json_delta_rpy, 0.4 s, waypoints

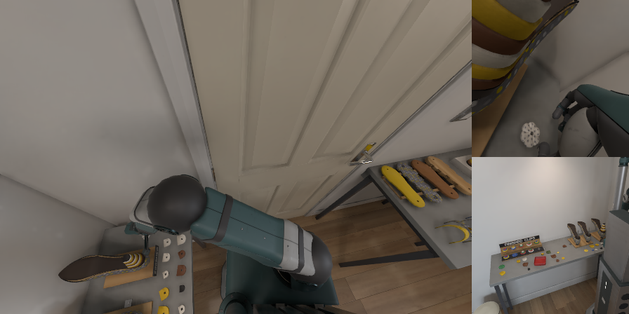R 178 592 32, 11 3 -99, 7 100 4, 26, tips 16 18 107, 16 76 108, 7 43 74. Base. Camera 15 174 802, 61 1 -79, 1 -100 0

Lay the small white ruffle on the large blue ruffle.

{"arm": {"position": {"x": -5.2, "y": 0.4, "z": -35.3}, "rotation": {"roll": 0.0, "pitch": 0.0, "yaw": 0.5}, "grip": 0.28, "thumb": {"thumb_x": -0.1, "thumb_y": -0.2, "thumb_z": 0.0}, "index": {"index_x": -0.3, "index_y": 0.0, "index_z": -0.1}, "middle": {"middle_x": 0.0, "middle_y": 0.1, "middle_z": -0.7}}}
